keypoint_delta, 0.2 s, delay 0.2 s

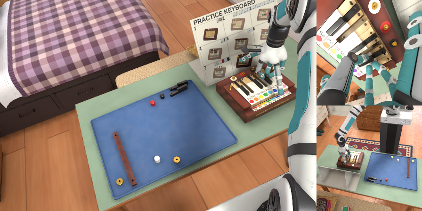R 346 729 715, 0 100 -3, 91 1 42, 17, tips 0 -16 147, 112 -36 129, 9 13 147, -10 14 147, -112 -36 130. Base. Camera 826, -10 77 63, 99 13 0

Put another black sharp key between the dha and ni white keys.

R491490491504501508496501504t500500500i500500500m500500500r499500500l501500501 B500500500
